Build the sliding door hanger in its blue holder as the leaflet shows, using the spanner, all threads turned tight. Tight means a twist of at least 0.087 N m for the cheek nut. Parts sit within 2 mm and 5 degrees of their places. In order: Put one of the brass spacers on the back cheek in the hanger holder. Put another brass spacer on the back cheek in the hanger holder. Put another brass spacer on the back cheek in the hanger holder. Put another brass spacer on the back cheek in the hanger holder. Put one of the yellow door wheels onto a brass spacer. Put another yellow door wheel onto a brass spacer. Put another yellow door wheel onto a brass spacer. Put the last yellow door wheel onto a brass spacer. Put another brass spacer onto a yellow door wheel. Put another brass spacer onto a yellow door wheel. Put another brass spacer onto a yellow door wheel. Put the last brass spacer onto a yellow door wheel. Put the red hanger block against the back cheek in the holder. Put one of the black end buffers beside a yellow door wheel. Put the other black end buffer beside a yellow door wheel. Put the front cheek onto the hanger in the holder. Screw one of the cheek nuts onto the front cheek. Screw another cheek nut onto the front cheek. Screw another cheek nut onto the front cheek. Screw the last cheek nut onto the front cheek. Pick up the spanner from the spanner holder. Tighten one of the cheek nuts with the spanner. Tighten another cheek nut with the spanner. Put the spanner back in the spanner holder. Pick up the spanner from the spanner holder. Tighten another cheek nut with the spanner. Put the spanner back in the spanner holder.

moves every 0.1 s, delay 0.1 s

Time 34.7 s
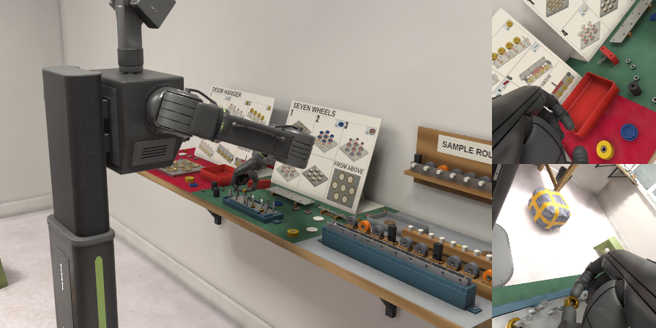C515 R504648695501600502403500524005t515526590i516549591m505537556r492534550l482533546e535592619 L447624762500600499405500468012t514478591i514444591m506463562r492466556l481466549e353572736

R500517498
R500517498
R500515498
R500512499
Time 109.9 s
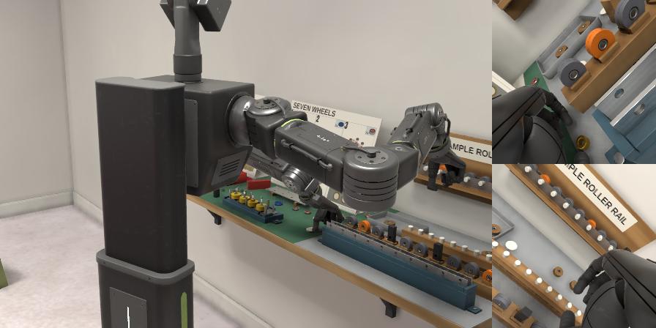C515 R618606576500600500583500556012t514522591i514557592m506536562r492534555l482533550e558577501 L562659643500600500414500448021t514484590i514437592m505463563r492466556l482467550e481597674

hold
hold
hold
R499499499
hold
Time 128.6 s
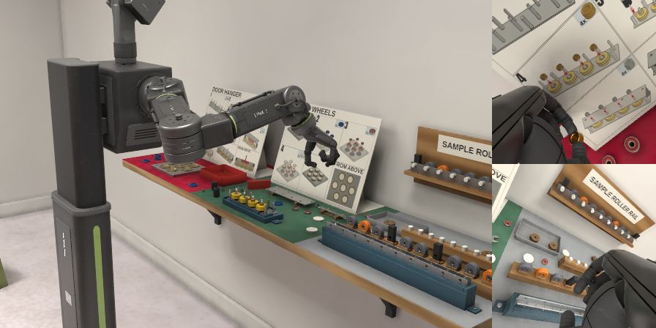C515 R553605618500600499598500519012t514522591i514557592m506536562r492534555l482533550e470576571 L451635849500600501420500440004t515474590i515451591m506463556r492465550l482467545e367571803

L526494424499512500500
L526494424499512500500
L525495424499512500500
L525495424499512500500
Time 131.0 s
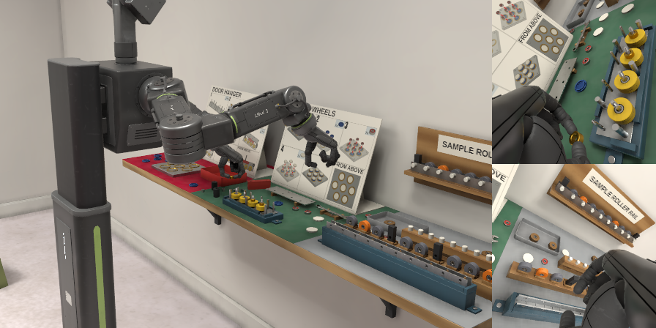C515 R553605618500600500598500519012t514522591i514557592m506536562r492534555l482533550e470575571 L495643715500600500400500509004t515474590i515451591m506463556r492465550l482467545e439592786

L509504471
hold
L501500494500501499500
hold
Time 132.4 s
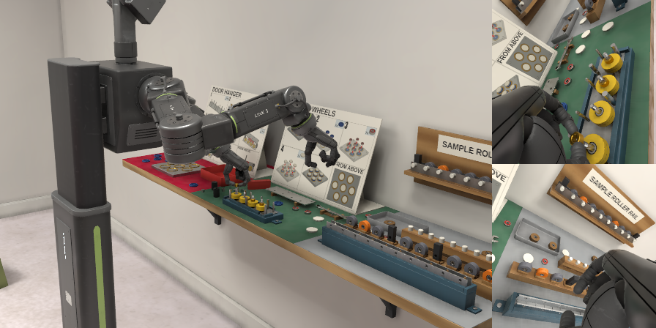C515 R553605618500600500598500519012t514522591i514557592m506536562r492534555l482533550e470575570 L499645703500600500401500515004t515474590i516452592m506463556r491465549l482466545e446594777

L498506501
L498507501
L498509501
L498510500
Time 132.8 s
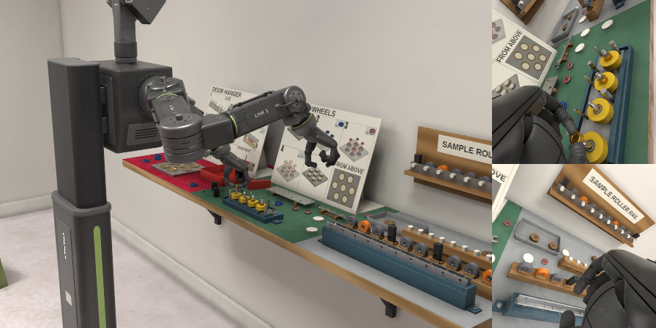C515 R553605618500600500598500519012t514522591i514557592m506536562r492534555l482533550e470575570 L499647704501600501401501515004t515474590i516452592m506463556r491465549l482466545e446595777

L498511500
L499510500
L499507500
L499504500
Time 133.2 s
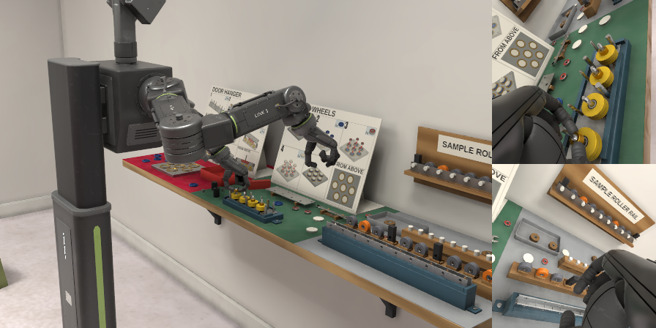C515 R553605618500600500598500519012t514522591i514557592m506536562r492534555l482533550e470575570 L499650704501600501401501515004t515474590i516452592m506463556r491465549l482466545e445597777

hold
hold
hold
Lt500499500i500503499
Li500501500
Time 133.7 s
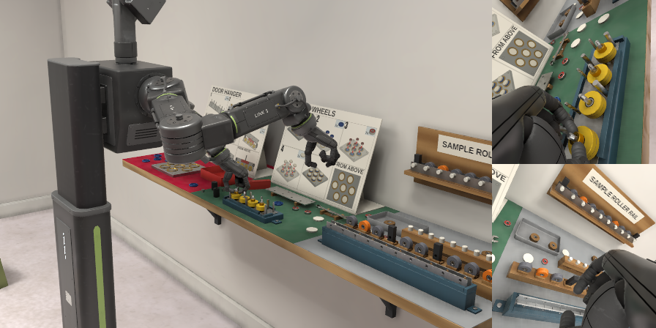C515 R553605618500600500598500519012t514522591i514557592m506536562r492534555l482533550e470575570 L499651704501600501401501515004t515474590i516452592m506463556r491465549l482466545e445597777

L499498500t500501500i500499500
hold
L499494501t500502499i500498499
L499490501t500503500i500498500
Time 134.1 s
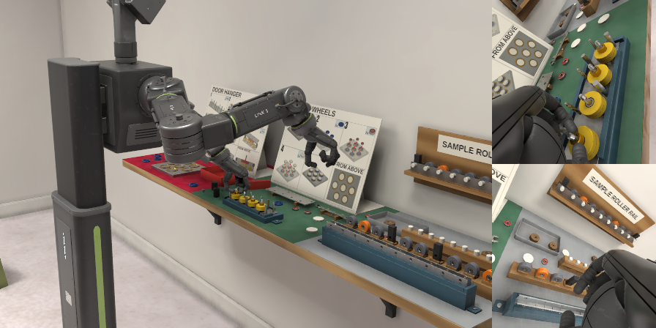C515 R553605618500600500598500519012t514522591i514557592m506536562r492534555l482533550e470575570 L499651704501600501401501515006t515475591i516451592m506463556r491465549l482466545e445597777

L499481501t499505500i499493500m500500501r500500501l500500501
L499474500499500500500t500503500m500500504r500501503l500501502
L499468500t500499500m500500505r500501504l500501503e507480504
L498467500499500501500t500498500m500500505r500501504l501501503e509473505
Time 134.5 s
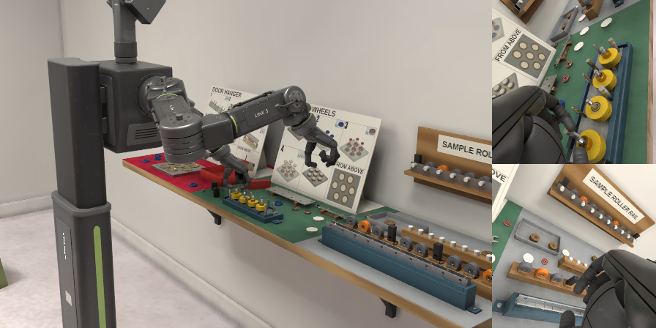C515 R553605618500600500598500519012t514522591i514557592m506536562r492534555l482533550e470575570 L499647704501600501401501515013t514480590i515445592m506463557r491466551l482466546e445595777

L498471500r500500502e510470504
L498478500r500500502e509473502
L498486500l500500501
hold
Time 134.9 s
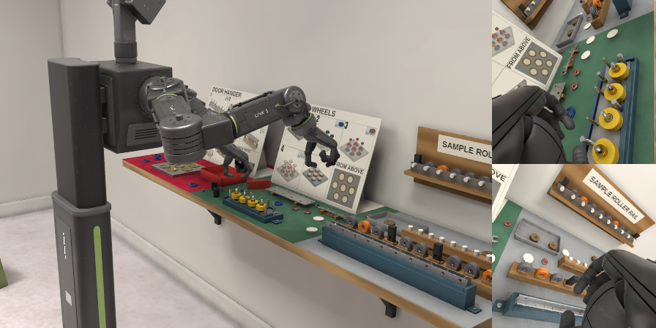C515 R553605618500600500598500519012t514522591i514557592m506536562r492534555l482533550e470575571 L499638704500600500401500515012t514478590i515443592m506463562r491466554l482467549e448587779

hold
hold
hold
hold
hold
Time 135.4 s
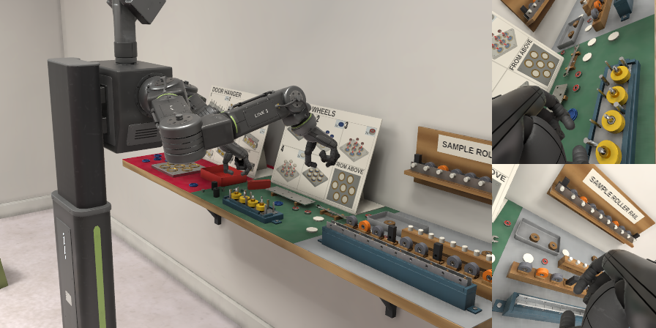C515 R553605618500600500598500519012t514522591i514557592m506536562r492534555l482533550e470575570 L499636704500600500401500515012t514478590i515443592m506463562r491466555l482467550e449585779

B499503498
B497513491
B494527480
B492541470
B490552463
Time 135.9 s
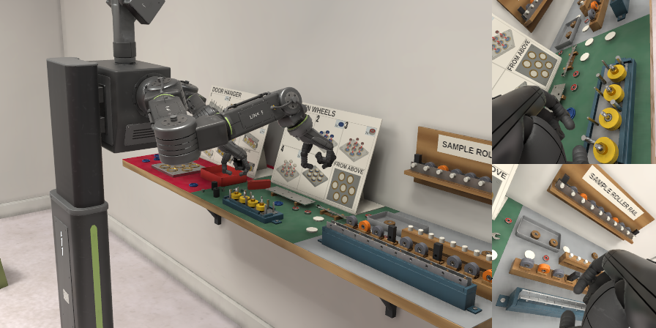C515 R549606617500600500599500516012t514522591i514557592m506536562r492534555l482533550e463575572 L496636704500600500402500518012t514478590i515443592m506463562r491466555l482467550e447585781

B489560458
B488563455
B488562455
B489558458
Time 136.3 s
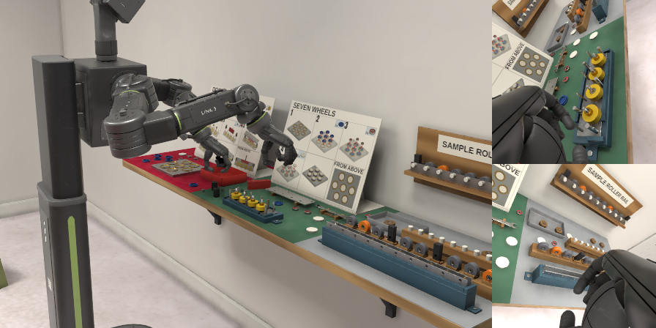C515 R523605619500600499600500505012t514522591i514557592m506536562r492534555l482533550e434575583 L481636712500600500404500529012t514478590i515443592m506463562r491466555l482467550e442585793

B490550464
B492538473
B495524483
L501500498
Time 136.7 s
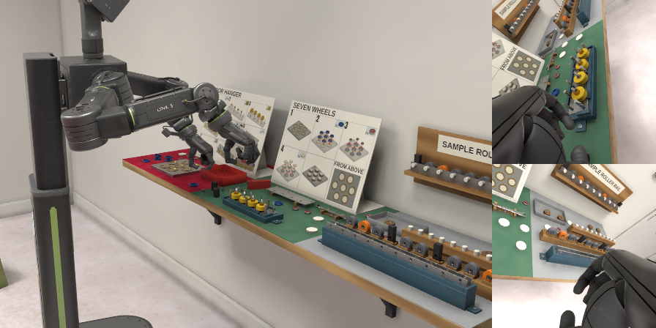C515 R501605622500600499600500494012t514522591i514557592m506536562r492534555l482533550e409575596 L469636719500600499408500539012t514478590i515443592m506463562r491466555l482467550e439585803

hold
hold
hold
hold
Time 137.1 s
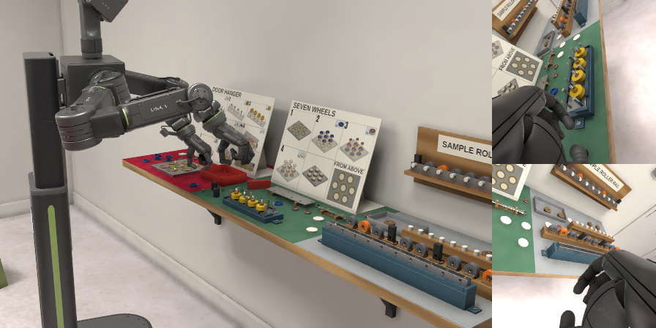C515 R499606622500600500600500493012t514522591i514557592m506536562r492534555l482533550e406575598 L468636719500600500408500540012t514478590i515443592m506463562r491466555l482467550e439585804

hold
hold
hold
hold
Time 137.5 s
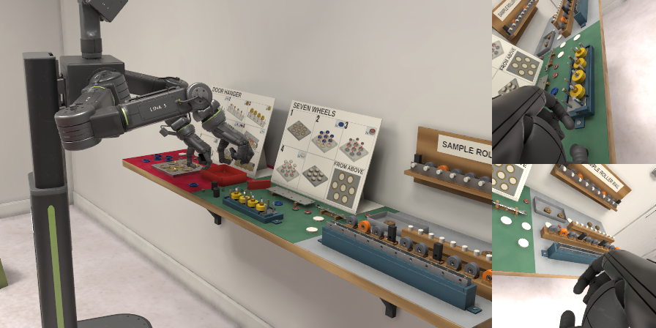C515 R498605623500600499600500493012t514522591i514557592m506536562r492534555l482533550e406575598 L468636719500600500408500540012t514478590i515443592m506463562r491466555l482467550e438585805

hold
hold
L494500515e495494513
L491500529e490484525
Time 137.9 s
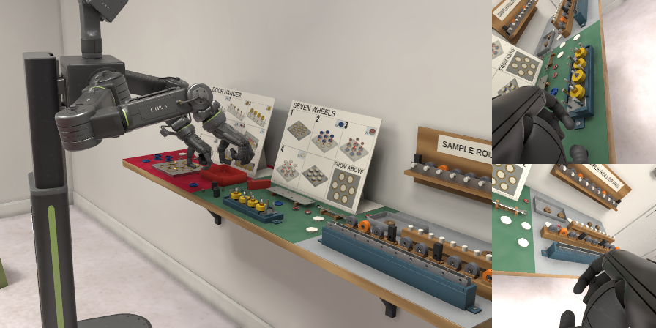C515 R499605622500600500600500493012t514522591i514557592m506536562r492534555l482533550e406575598 L468636719500600500408500540012t514478590i515443592m506463562r491466555l482467550e438585805

L487500543501500500500e483480537
L484500551502500499500e476483542
L481501559504500498500e469485545
L479501565506500498500e461487549
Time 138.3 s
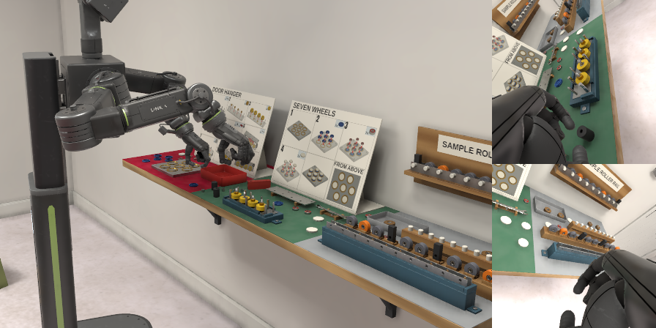C515 R499605622500600500600500493012t514522591i514557592m506536562r492534555l482533550e406575598 L465636729501600500408500540012t514478590i515443592m506463562r491466555l482467550e434581814

L478501570508500497500e455484550
L477501573509500497500
L476502574509500497500
L476502574509500497500
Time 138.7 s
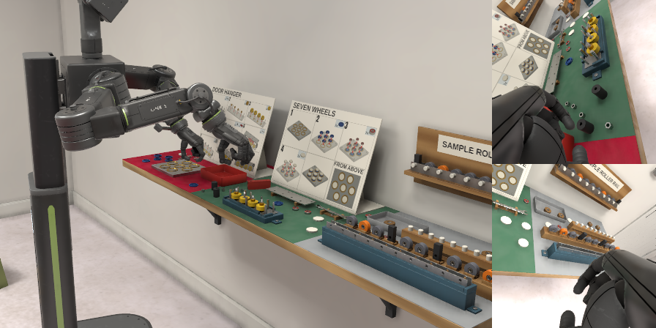C515 R499605622500600500600500493012t514522591i514557592m506536562r492534555l482533550e406575598 L460637750504600507408501540012t514478590i515443592m506463562r491466555l482467550e422576829

L476502574509500497500
L476502574509500497500
L476502574509500497500
L476502574509500497500
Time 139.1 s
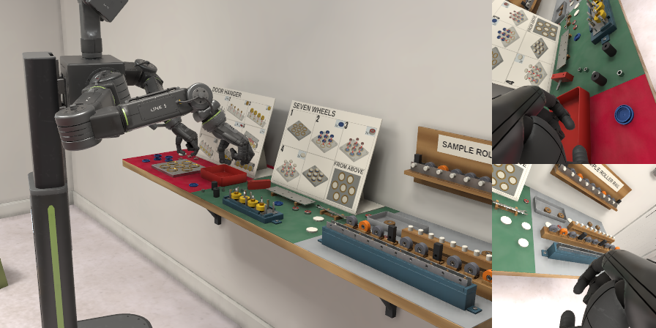C515 R499605622500600500600500493012t514522591i514557592m506536562r492534555l482533550e406575598 L454637773508598516409501541012t514478590i515443592m506463562r491466555l482467550e401573843

L476501574510500497500
L476502575510500497500
L477502574510500496500
L477502574509499496500
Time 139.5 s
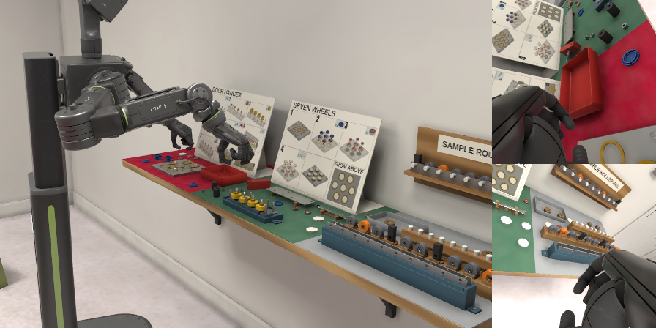C515 R499605622500600500600500493012t514522591i514557592m506536562r492534555l482533550e406575598 L447638796511596525409500541012t514478590i515443592m506463562r491466555l482467550e375571849

L477502574509499496500
L476502574509499496500
L476502574509500496500
L476502574509500496500
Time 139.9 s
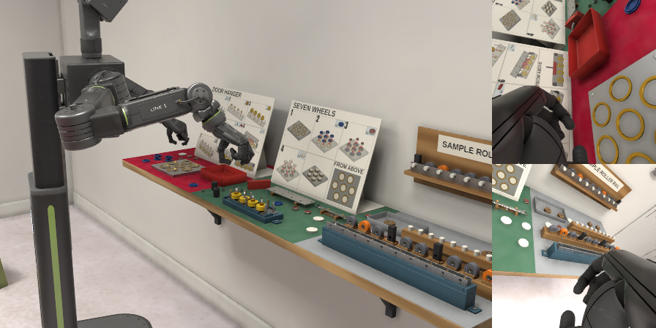C515 R499605622500600500600500493012t514522591i514557592m506536562r492534555l482533550e406575598 L441639818515593533409500541012t514478590i515443592m506463562r491466555l482467550e353570847

L477502574509500497500e458501482
L477502575510500497500e469500486
L480502575510500496500e477499489
L485503575510500496500
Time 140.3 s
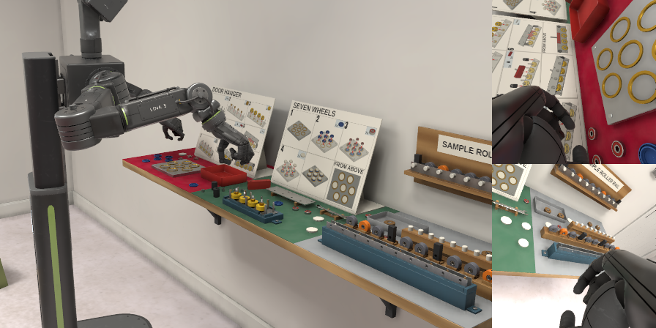C515 R498605622500600500600500493012t514522591i514557592m506536562r492534555l482533550e406575598 L435639841519589541409500541012t514478590i515443592m506463562r491466555l482467550e339569842

L497506574509499496500
L510509572509499496500
L527512566509499496500
L541515559510500496500
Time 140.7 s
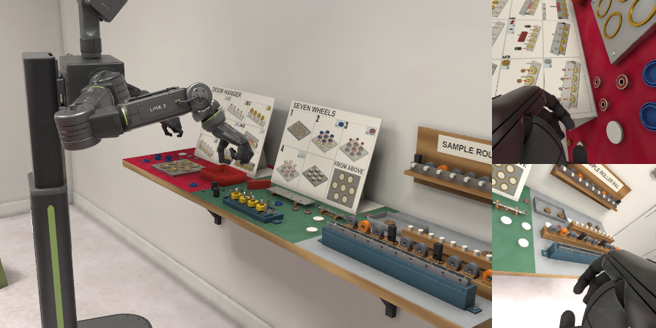C515 R498605622500600500600500493012t514522591i514557592m506536562r492534555l482533550e406575598 L433641864522584549409501541012t514478590i515443592m506463562r491466555l482467550e339568842

L552516551509500497500
L557518543508500497500
L555516535
L549513528504500499500
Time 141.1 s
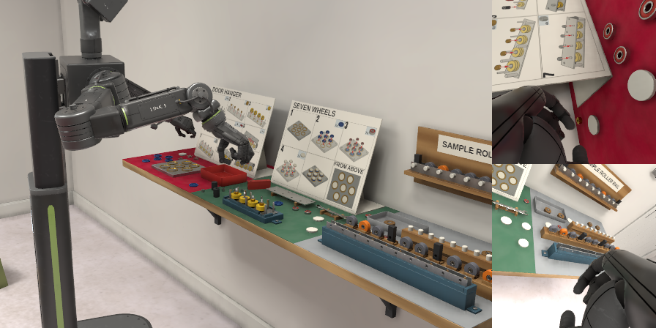C515 R499605623500600499600500493012t514522591i514557592m506536562r492534555l482533550e406575598 L447646881525579556409500540012t514478590i515443592m506463562r491466555l482467550e356571847

Re500500500 L544511523e548520501
L542511518e541529497
Re501504500 L542515512500501500500e538539494
L539517505e538533492
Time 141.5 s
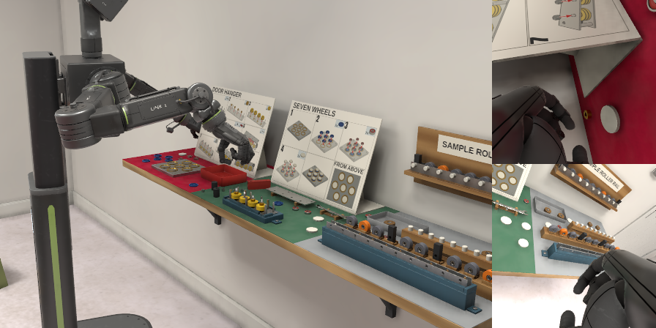C515 R499606622500600499600500493012t514522591i514557592m506536562r492534555l482533550e406575598 L462650889525576560408499539012t514478590i515443592m506463562r491466555l482467550e373575849

L536519499e535527490
L528517497e529522491
L520514496e522517492
L512510496
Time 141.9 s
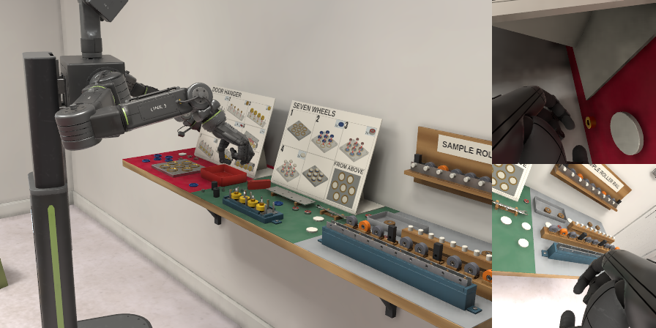C515 R499605623500600499600500493012t514522591i514557592m506536562r492534555l482533550e406575598 L473655890526577559408500540012t514478590i515443592m506463562r491466555l482467550e383584846

hold
hold
hold
hold
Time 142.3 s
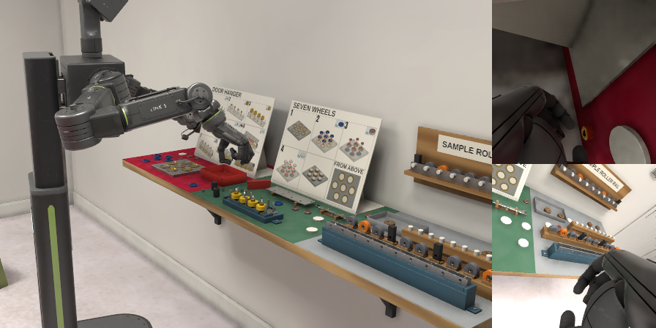C515 R499605622500600499600500493012t514522591i514557592m506536562r492534555l482533550e406575598 L476658889526577559409500540012t514478590i515443592m506463562r491466555l482467550e386587845

hold
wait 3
L499498499
hold
hold
